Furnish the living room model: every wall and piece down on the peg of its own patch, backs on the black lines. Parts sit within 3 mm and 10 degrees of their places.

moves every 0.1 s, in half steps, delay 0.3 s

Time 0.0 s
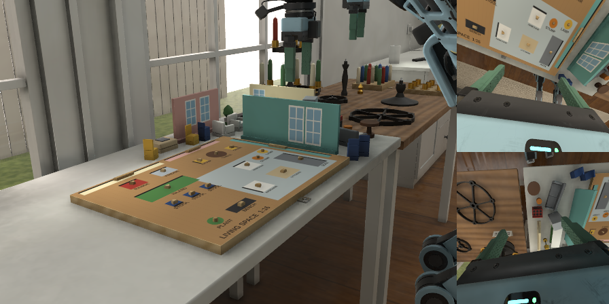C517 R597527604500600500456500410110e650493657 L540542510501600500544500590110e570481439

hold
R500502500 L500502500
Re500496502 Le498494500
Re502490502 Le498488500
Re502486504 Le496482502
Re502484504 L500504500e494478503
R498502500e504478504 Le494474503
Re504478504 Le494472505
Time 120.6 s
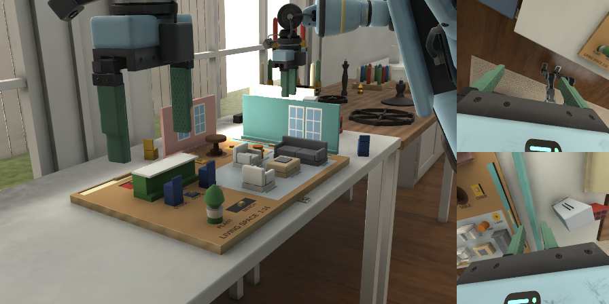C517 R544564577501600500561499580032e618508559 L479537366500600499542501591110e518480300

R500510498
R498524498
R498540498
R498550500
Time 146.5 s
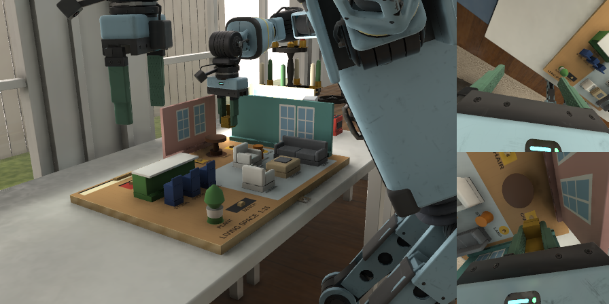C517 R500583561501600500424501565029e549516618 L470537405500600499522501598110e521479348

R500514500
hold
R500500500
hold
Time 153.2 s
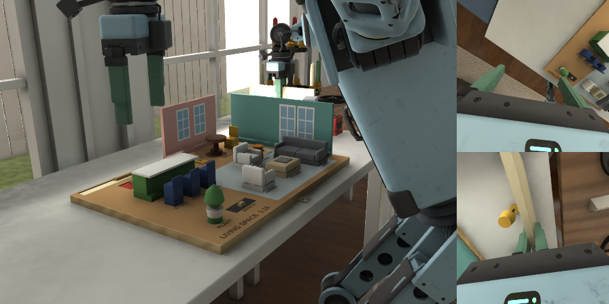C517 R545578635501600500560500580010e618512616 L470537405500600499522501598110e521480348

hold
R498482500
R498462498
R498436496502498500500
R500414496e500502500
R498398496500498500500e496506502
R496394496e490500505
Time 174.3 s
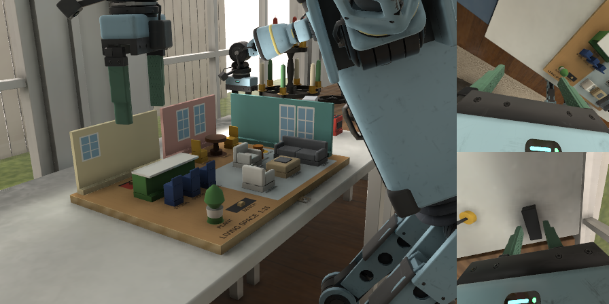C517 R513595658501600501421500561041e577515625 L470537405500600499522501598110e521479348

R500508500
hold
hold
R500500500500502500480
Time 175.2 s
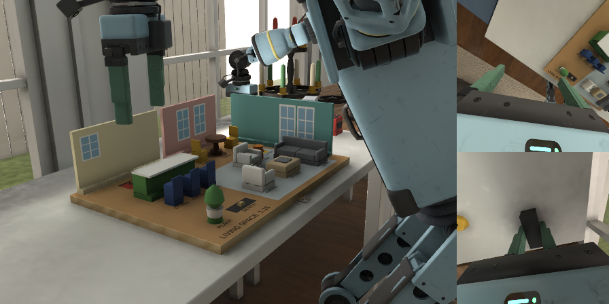C517 R513600659501600501421500561028e575517624 L470537405500600499522501598110e521479348

R500486500500500500490
R500468500
R500446500
R500430500
R502422500
R502420500
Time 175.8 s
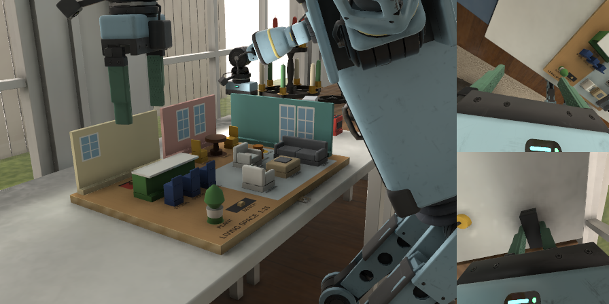C517 R513597659501600501421500561027e576516624 L469537405500600499522501598110e521479348

R500424500
R500434500
R500452500
R500470500
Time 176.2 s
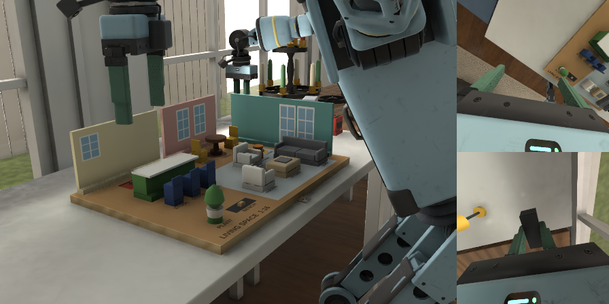C517 R513581659501600501421500561027e580513625 L470537405500600499522501598110e521479348

hold
hold
R500500500
hold
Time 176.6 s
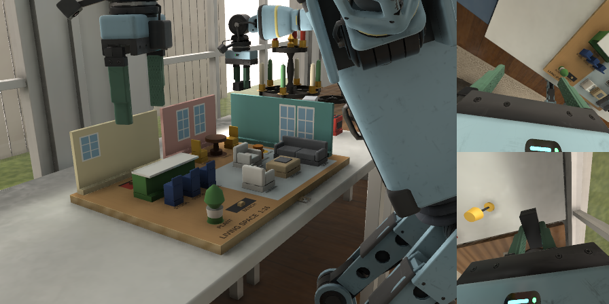C517 R513570659501600501421500562027e581511625 L470537405500600499522501598110e521479348

hold
B499503498
B498509494
B496515490
R500496496500498500500 B495521487
B494525483
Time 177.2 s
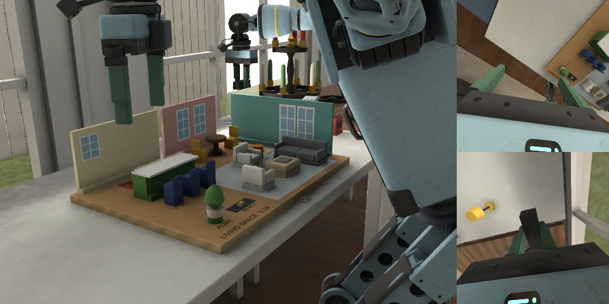C517 R513570659501600501421500562027e582511624 L469537405500600499522501598110e521479348

B493529480
B493533478
R500500498 B492535477
B492536476
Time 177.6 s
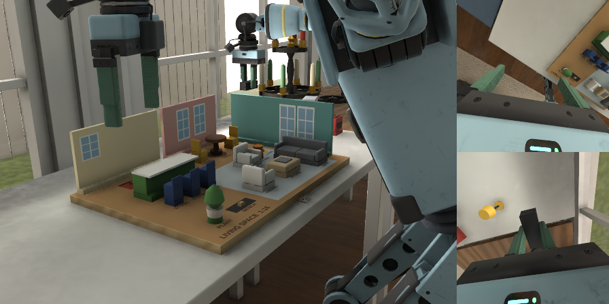C517 R520570652501600500423500564027e587511616 L467537401500600499526501597110e516479342

B492536476
B492535477
B493532478
B493529480
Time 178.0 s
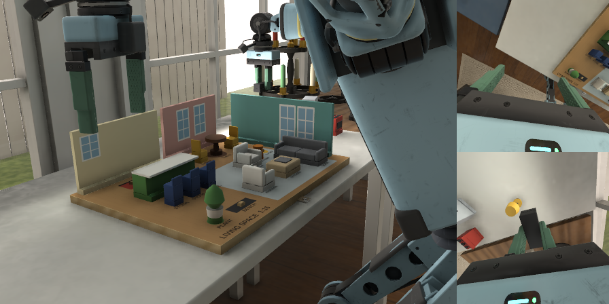C517 R532570641501600500428500569027e597511600 L462537394500600499532501595110e507479332

B494526483
B495521486
B497515490
B498509494
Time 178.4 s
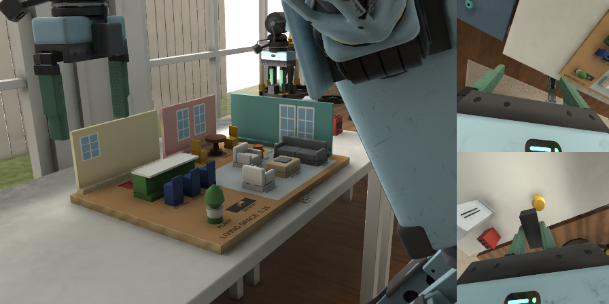C517 R543570629501600500433500574027e605511584 L457537387500600499539501592110e498479323

hold
hold
hold
hold
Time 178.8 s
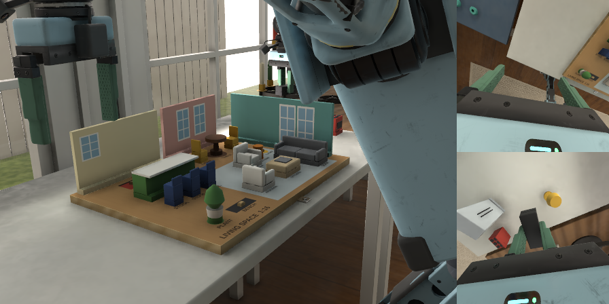C517 R548570623501600500435500576027e609511576 L454537384500600499542501591110e493479318

hold
R496494484
R491490467500498500500
R484482443
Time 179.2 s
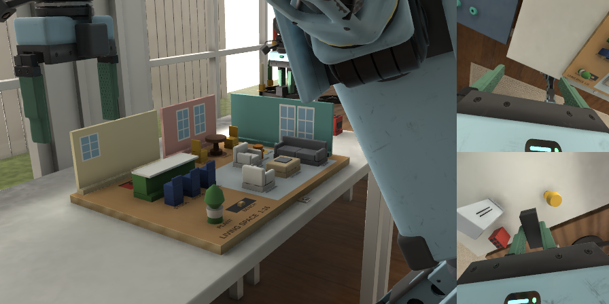C517 R548570624501600500435500576027e609511576 L454537385500600499542501591110e493479318

R481478424500498500500
R477474410500496500500
R475474404498496500500
R475474402498496500500
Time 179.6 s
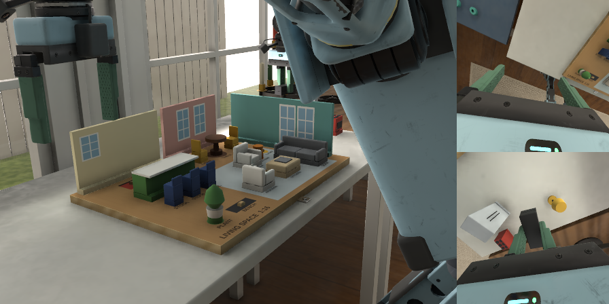C517 R547568617501600501434500575027e611511576 L454537385500600499542501591110e493479318

R475474402498496500500
R474474400498496500500
R472476400498496500500
R472484400500496500500
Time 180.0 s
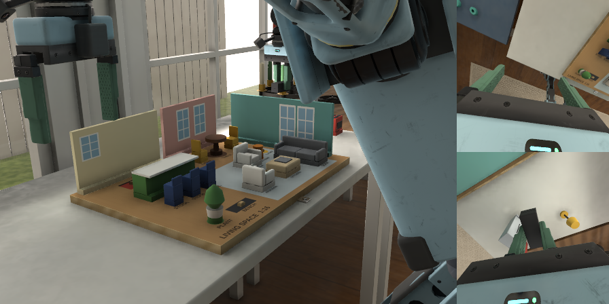C517 R541562597501600501432500574027e615510575 L454537384500600499542501591110e493479318

R472490400500496498500
R472494400498496498500e461492512
R472496400498496500500e455490508
R472500398500496502500e449492509
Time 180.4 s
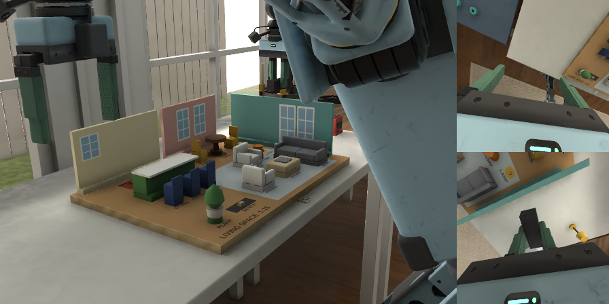C517 R536557575500600501430499572027e612510575 L454537384500600499542501591110e493479318

R472506398500496500500e436494508
R472514400498496500500e432494507
R473520402498496500500e424500503
R475524402500496500500e413504498
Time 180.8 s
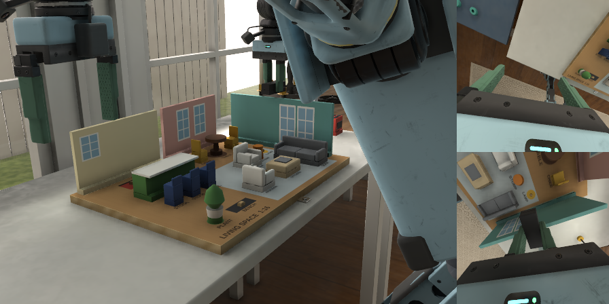C517 R530557553500600501428500569027e602508577 L454537384500600499542501591110e493479318

R475524402500496500500e409504495
R473524402498496500500e402504485
R473526402498496500500e395508476
R473524402500496500500e393508470
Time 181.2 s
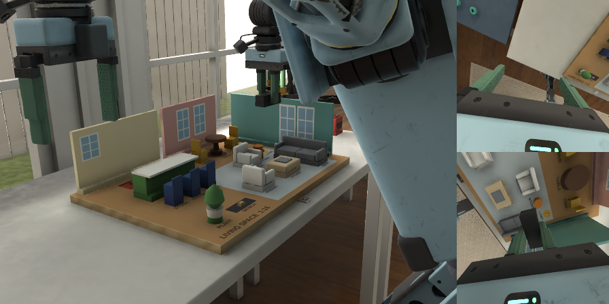C517 R524561532501600501426500567027e585508578 L454537384500600499542501591110e493479318

R473524402500496500500e390510458
R473524404500496502500e397514454
R475524402498496502500e400516443
R473524402498496500500e403516435
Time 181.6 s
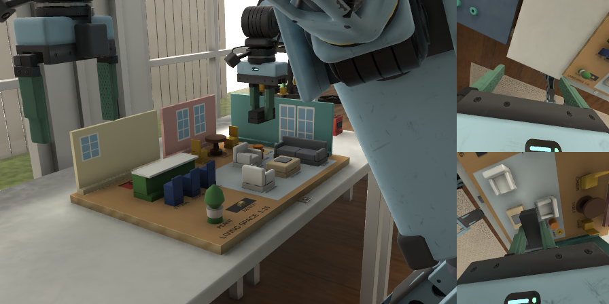C517 R518566511501600501424500565027e562509573 L454537385500600499542501591110e493478318

R473524402500496500500
R473526404500496500500
R475530406498496500500
R476546416498496502500
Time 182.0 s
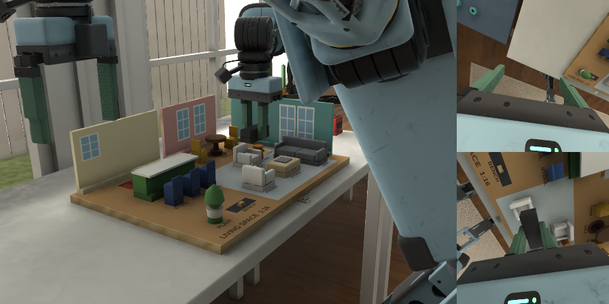C517 R513571489500600501422500563027e540512561 L454537384500600499542501591110e493479318

R481562427
R485564447500498500500
R489558465500498500500
R494542478
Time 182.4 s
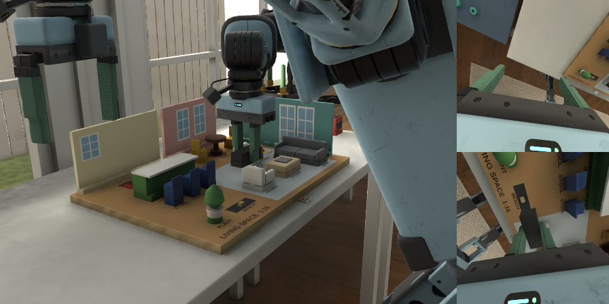C517 R507579469500600501420500560027e524518544 L454537384500600499542501591110e493479318

R497524486
R499510494
hold
hold
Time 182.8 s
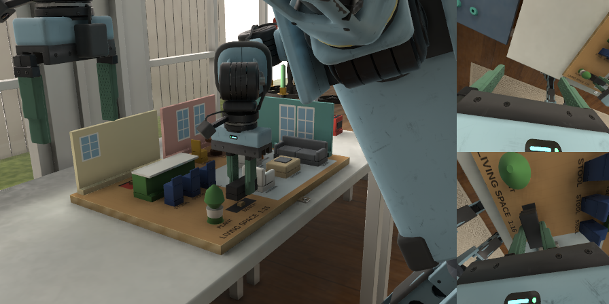C517 R505591461500600501420500560027e520526535 L454537384500600499542501591110e493479318

hold
hold
hold
R498500502
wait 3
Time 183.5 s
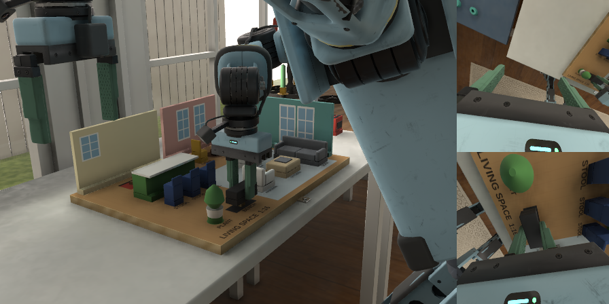C517 R505592460500600501420500559027e520527534 L454537384500600499542501591110e493479318

R500502500e498494500
R498504500
R498506500
R500510500
R500512500
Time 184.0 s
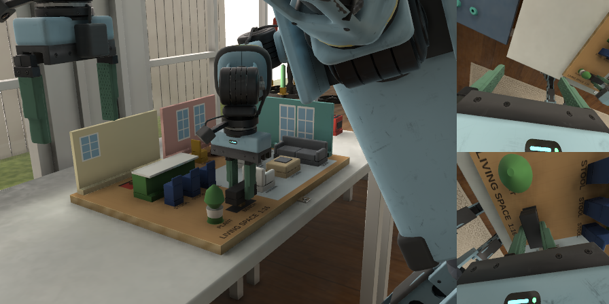C517 R504592460500600501420500560027e519527534 L454537384500600499542501591110e493479318

R500514500
R500512500
hold
R500502500
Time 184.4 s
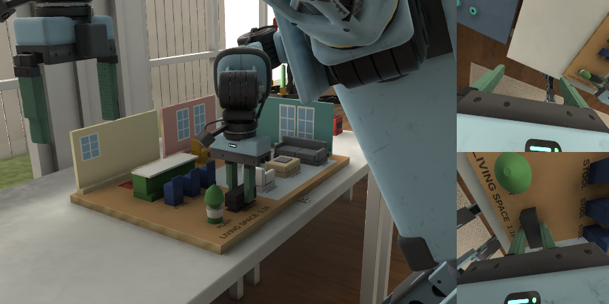C517 R504594460500600501420500560027e519527534 L454537384500600499542501591110e493479318

hold
hold
R500502500500500500515
hold
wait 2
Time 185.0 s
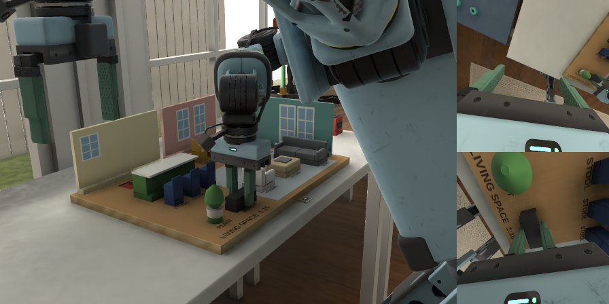C517 R504596460500600501420500559027e520528534 L454537384500600499542501591110e493479318

hold
hold
R500484504
R503464508500504500500
R508440515500510500500
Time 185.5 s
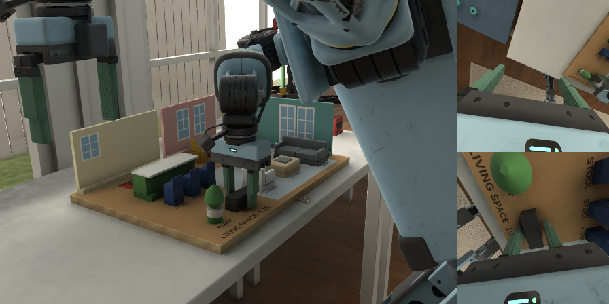C517 R504596460500600501420500559042e520528534 L454537384500600499542501591110e493479318

R513428529500518500500
R523438556500532500500
R536456579500548500500
R541468591500556500500e566476582
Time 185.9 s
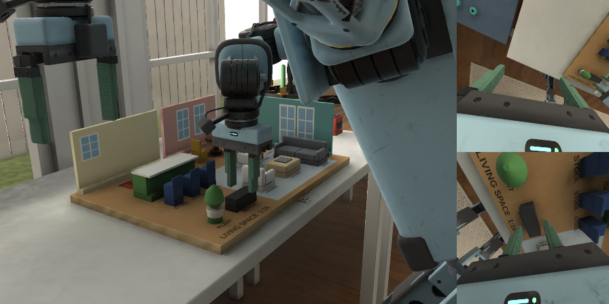C517 R505587463500600501423500563042e520525536 L454537384500600499542501591110e493479318

R541470592500556498500
R541472592500556498500
R541472592502556500514
R541472592502556500500
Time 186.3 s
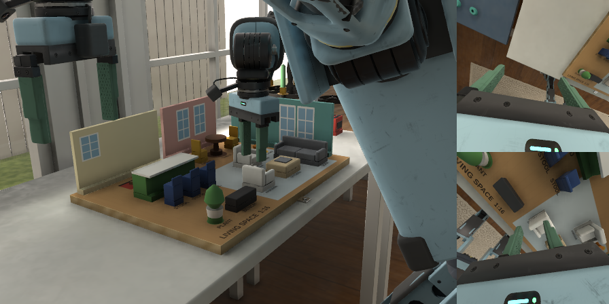C517 R512577480500600500450500586042e530519551 L454537385500600499542501591110e493479318

R541472592500556500500
R541472592500556500500e620476553
R541472592500556498500
R541472592500556498500
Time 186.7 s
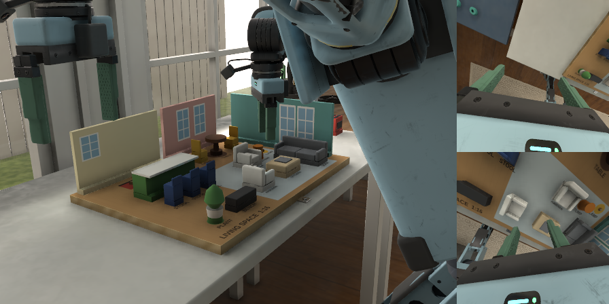C517 R521571499500600500490500599056e550515567 L454537384500600499542501591110e493479318

R539472593502556500500
R539470593502556500500
R541472592500556500500
R541476594500556500500
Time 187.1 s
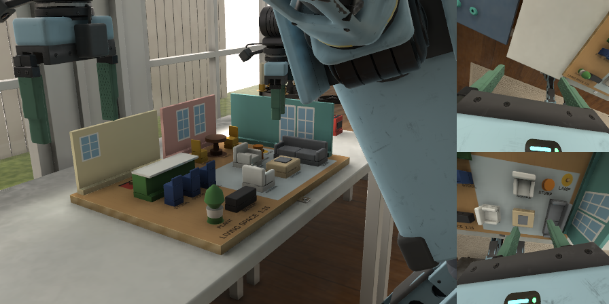C517 R530565520500600500532500595056e577511577 L454537384500600499542501591110e493479318

R541482594500558498500
R541492594502558498500
R541500596502558500500
R541504596500558500500
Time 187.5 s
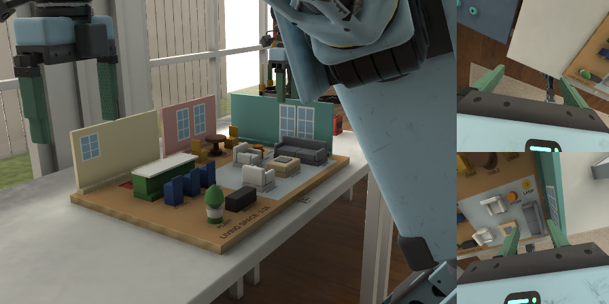C517 R539559540500600500568500574056e603510577 L454537384500600499542501591110e493479318

R541508596500558500500
R541514594502558500500
R541518594502558500500e542506480
R541522594500558500500e533508485
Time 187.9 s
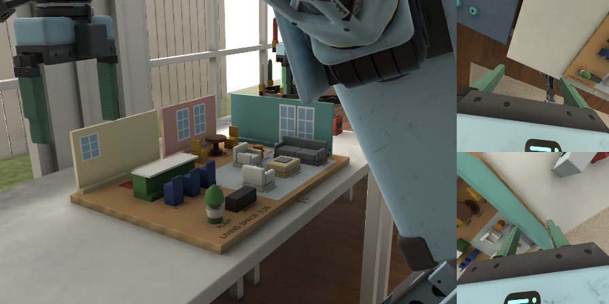C517 R548559561500600499593500537056e622510572 L454537384500600499542501591110e493479318

R539522593500556500500e523506488
R534518579502548500500
R528518562502538498500
R518512540502524500500
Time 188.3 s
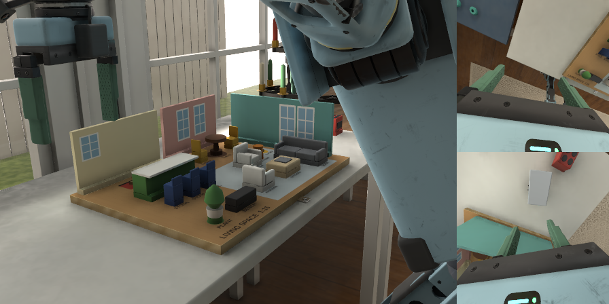C517 R557563581500600499600500494056e631511568 L454537384500600499542501591110e493479318

R510506525500514500500
R505502512
R500500504500502500500
hold
